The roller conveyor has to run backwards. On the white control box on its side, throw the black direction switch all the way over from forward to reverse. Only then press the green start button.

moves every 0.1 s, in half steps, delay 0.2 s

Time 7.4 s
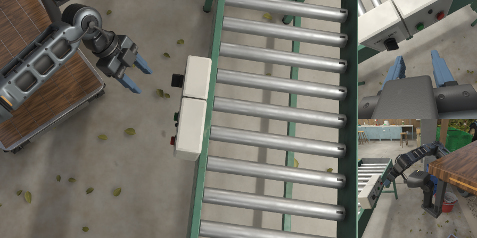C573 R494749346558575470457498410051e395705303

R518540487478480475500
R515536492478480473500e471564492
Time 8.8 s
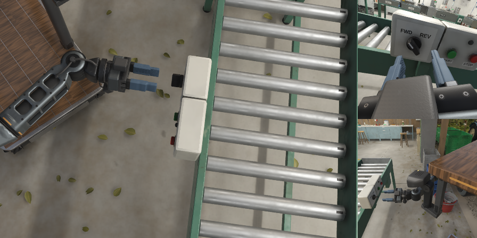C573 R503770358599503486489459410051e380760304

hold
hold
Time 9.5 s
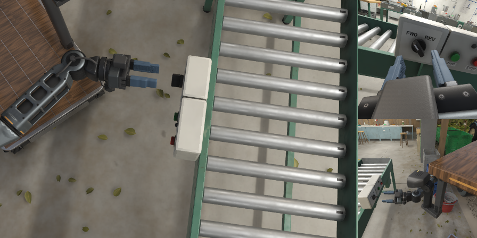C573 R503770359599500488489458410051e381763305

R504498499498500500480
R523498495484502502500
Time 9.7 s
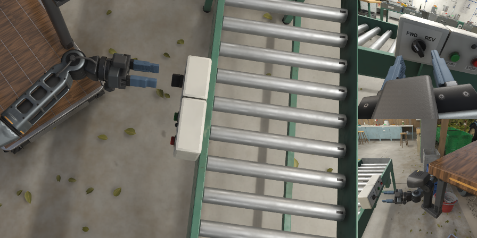C573 R503769359599500488489458410051e381763305

R545500490470502504500
R555500488466502503500
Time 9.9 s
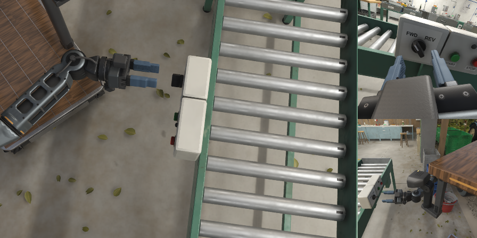C573 R504769359599500488489457410051e381762305

R549500491466500503500e556458496
R538498495470500504500
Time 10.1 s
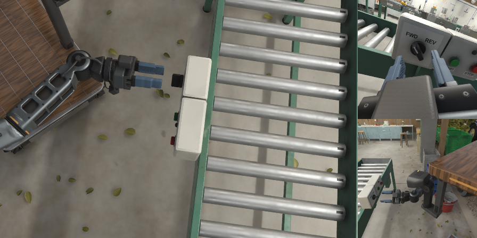C573 R509770358599500487489448415049e386759305

R524496497476500503500
R512496500486500502500
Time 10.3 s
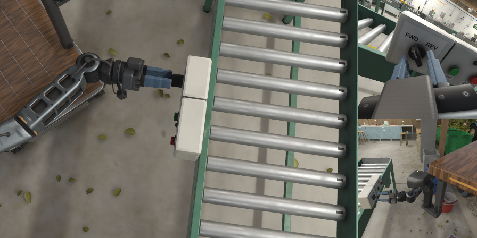C573 R514770357599500487489438423031e392755304

hold
hold
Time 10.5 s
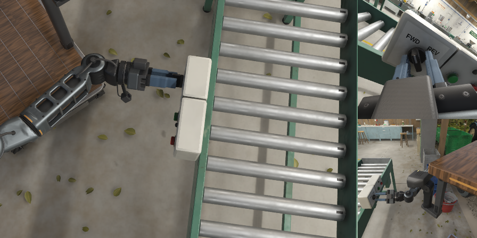C573 R517770356599500487490431429031e396751304

R496498501500500500470
hold
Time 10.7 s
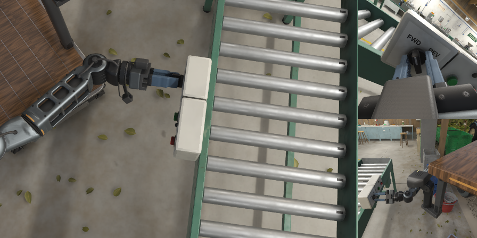C573 R518770356599500487491429430031e397751304

R498496502
hold
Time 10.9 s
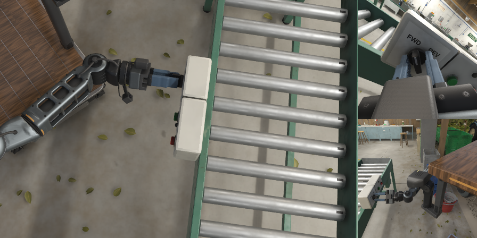C573 R518770356599500487491429430031e397751304

hold
hold
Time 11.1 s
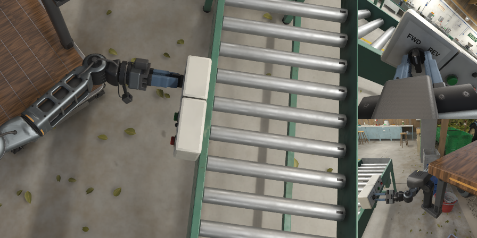C573 R518770356599500487491429430023e397751304

hold
hold
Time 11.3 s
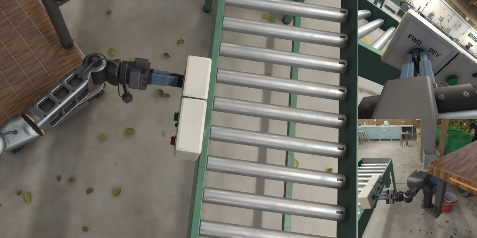C573 R518770357599500487491429430012e397751304

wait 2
R498496500538500495500
R498496500578500491500e463588521
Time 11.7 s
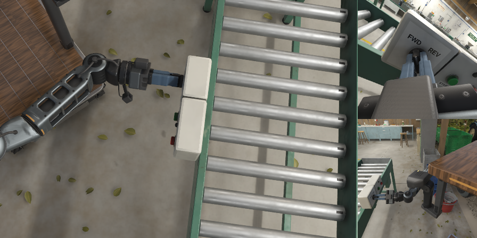C573 R518770357599500487491429430012e397751304

R498496498599500488500
R498498500605500487500e458616546
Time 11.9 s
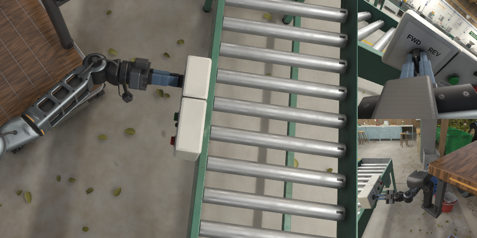C573 R518770357599500487490437423012e395755305

R498498500607500487500
R498498500605500485500e471612565
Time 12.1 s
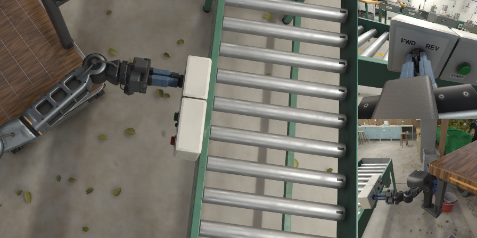C573 R518770356599500487487468406012e390767308

R498498502597500486500
R498498502583500488500
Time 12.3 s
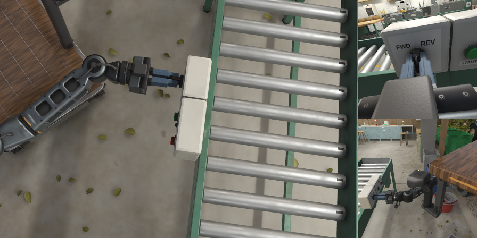C573 R518770356599500487487508401012e387779314

R498498502559500492500
R498498502538502495513e497536535
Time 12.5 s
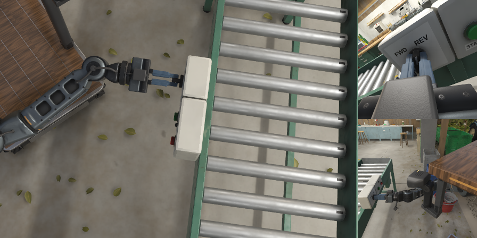C573 R518770356599500487488543411012e384789321

R498498502520502495500
hold
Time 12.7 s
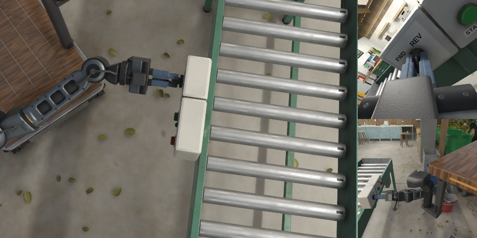C573 R518770356599501487490564424012e383796326

hold
R498496502
